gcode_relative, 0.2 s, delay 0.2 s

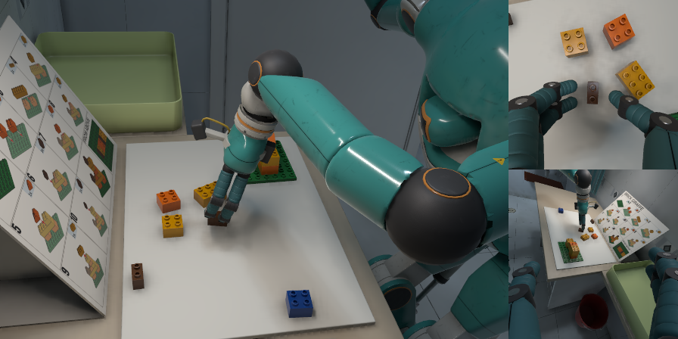R 291 -392 303, 56 73 -38, 81 -40 42, 126, tips 0 -75 146, 12 74 147, -12 74 147. L 543 15 54, 29 -10 -95, -32 -95 0, 37, tips 0 28 145, 12 -27 146, -12 -27 146. Base. Camera 695 657 586, -25 -78 -58, -96 26 6

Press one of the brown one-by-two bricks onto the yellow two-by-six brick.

T2 G91 G1 X-0.6 Y-0.3 Z-6.5 A0.0 B0.0 C0.0 S25.0
T2 M100 (thumb) 0.0 -2.6 0.0
T2 M100 (index) 0.0 3.4 0.0
T2 M100 (middle) 0.0 3.4 0.0
